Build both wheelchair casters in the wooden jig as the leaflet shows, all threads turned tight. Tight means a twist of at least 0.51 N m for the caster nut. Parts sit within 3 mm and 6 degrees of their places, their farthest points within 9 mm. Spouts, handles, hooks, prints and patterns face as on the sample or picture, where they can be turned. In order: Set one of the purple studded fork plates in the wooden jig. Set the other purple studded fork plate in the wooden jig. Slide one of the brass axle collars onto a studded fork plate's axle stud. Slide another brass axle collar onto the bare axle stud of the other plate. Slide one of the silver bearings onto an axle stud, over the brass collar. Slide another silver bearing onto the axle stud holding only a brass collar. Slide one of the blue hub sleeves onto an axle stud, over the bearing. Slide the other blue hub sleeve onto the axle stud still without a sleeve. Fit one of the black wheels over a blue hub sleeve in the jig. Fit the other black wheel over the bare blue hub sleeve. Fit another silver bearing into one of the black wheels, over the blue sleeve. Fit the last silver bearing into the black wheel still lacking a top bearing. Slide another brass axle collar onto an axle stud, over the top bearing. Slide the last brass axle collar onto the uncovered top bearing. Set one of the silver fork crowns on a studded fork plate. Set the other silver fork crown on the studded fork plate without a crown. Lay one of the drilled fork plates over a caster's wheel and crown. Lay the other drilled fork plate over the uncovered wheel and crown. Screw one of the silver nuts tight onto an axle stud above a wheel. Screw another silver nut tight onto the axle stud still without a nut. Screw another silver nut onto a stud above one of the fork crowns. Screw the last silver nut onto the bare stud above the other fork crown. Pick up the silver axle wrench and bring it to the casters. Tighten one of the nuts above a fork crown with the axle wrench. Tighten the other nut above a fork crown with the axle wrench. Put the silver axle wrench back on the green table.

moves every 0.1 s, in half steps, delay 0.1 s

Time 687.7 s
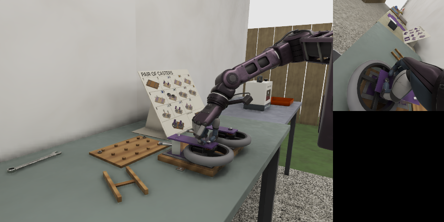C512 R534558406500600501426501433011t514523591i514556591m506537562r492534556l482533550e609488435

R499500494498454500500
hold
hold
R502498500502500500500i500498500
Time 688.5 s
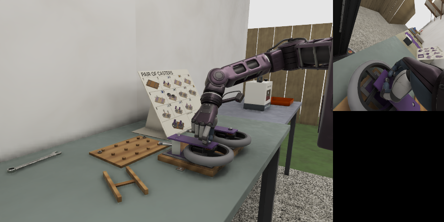C512 R534558406500600500452500412008t514523591i515551592m506537562r492534556l482533550e605493435

Ri500495500
Ri500495500
R500500498502506500500t500502499i500499499
R500500500502536500500t501505498i501497497m500500498r500500498l501500498e518478500
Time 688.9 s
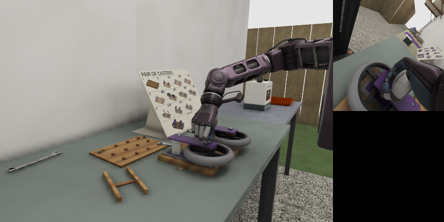C512 R534558406500600500452501412006t514523590i515548592m506537562r492534556l482533550e605493435

R500500502500564502500t501507497i501495496m500500497r500500497
R500498500500572502500t501505498i501496497
R502498500500564500500i501494497m500500497r500500497l501500498
R502500498500554500500t501504499m500500497e514480499
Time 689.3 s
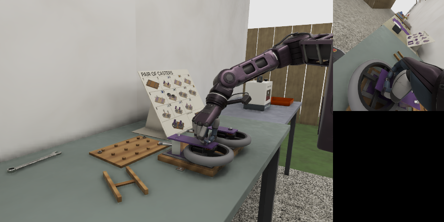C512 R534558406500600501424501434003t514526589i515548591m506537560r492533553l482533548e609487435

R500500498500548500500r500500498l501500498e520506502
R500500498500546502500m500500497r500500498l500500498
R502502498500546502500
R502502496500550500500m500500498r500500498l500500498
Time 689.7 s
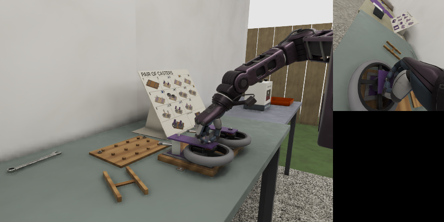C512 R534558407500600501406501465004t513526590i515548591m506537556r492533551l483533546e612486435

R502502498500556500500m500500498r500501498
R500502498500568500500
R500502498502578500500
R502502498502590500500e460534500
